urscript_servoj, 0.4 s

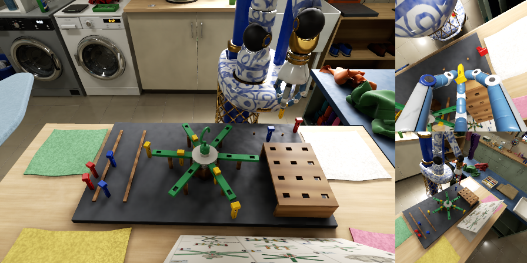R joints 55 -3 65 135 4 46 -24, 342 63 160, 0 1 -100, 85 53 1, 16, tips 0 -16 147, 14 8 147, -14 8 147. Torso joints 531. Base. Camera 965 -214 614, -73 -2 -69, -2 100 -1
servoj([0.9548, -0.0509, 1.1430, 2.3548, 0.0739, 0.8057, -0.4262])
rq_move(226)
set_thumb([0.000, -0.016, 0.147])
set_index([0.014, 0.008, 0.147])
set_middle([-0.014, 0.008, 0.147])
set_torso([0.531])
set_base([0.000, 0.000, 0.0000])

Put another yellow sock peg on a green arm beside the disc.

servoj([0.9717, 0.2267, 1.0172, 2.1375, -0.2317, 0.9013, -0.3508])
rq_move(253)
set_thumb([0.000, -0.010, 0.144])
set_index([0.007, 0.004, 0.143])
set_middle([-0.006, 0.003, 0.143])
